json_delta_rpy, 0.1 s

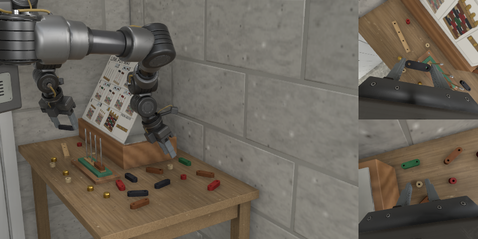R 647 -276 63, 42 -20 -88, -42 -91 0, 34. L 485 57 151, 46 12 -88, 24 -97 0, 64. Camera -582 -1118 589, 81 53 -26, 54 -84 -1

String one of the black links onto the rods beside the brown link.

{"right": {"position": {"x": 0.0, "y": 0.0, "z": -0.5}}, "left": {"position": {"x": 4.3, "y": -15.6, "z": 5.8}, "rotation": {"roll": -0.1, "pitch": 0.2, "yaw": -8.1}, "grip": 0.48}}
